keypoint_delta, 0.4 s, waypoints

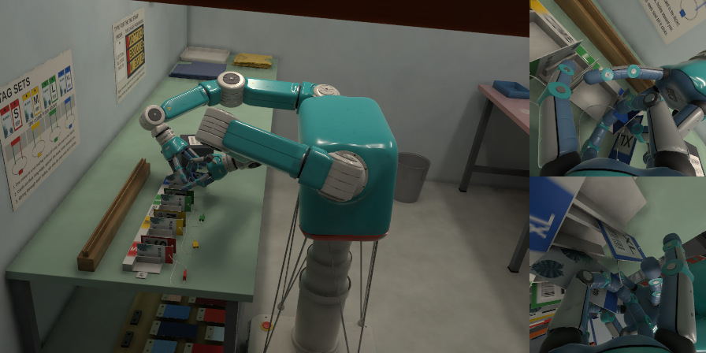R -168 723 1368, 63 73 -26, 75 -66 -3, 0, tips 0 -5 110, 80 0 121, 0 5 109, -76 0 122. L -180 720 1344, -90 43 1, -43 -90 -3, 2, tips 0 7 111, 75 0 122, 0 -8 111, -76 0 122. Base. Camera 788, 4 46 89, 100 -8 0

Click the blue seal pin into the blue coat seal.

R500500501496503499503497499t500494500i512500493m500506501r484500490 L500500502502505500498497499t500485486i500500500m500524474r500500500 B500500500
